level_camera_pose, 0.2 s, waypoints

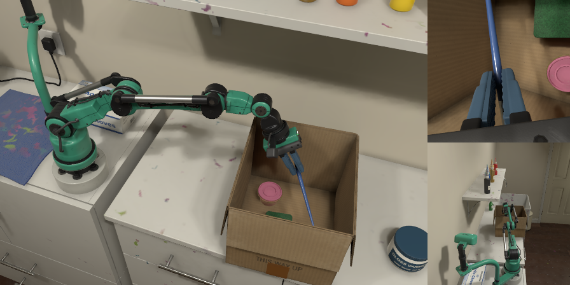R 189 692 603, 49 84 -22, -86 50 1, 8. Camera 867, 0 71 70, 100 0 0
R547673401549584478414550501008

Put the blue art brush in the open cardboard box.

R550685400549586486413550503000
